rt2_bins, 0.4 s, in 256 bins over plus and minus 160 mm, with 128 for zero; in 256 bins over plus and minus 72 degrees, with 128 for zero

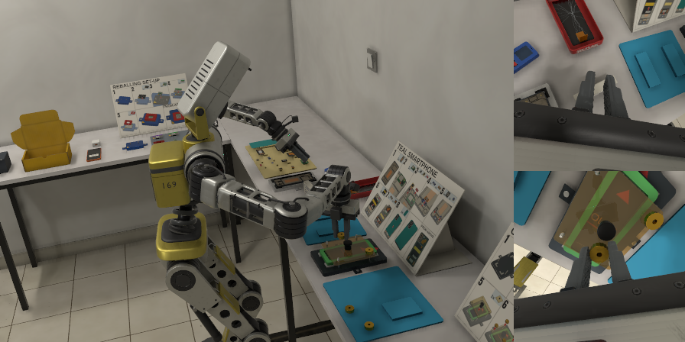R 450 -198 878, 0 0 -100, 83 -56 1, 25. L 425 277 948, 63 -33 -70, -47 -88 0, 14. Base. Camera 120 -1704 1835, 5 91 -42, 99 -10 -10

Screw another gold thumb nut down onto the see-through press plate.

0 101 162 114 129 128 152 212 128 128 128 128 128 128 222 128 128 128
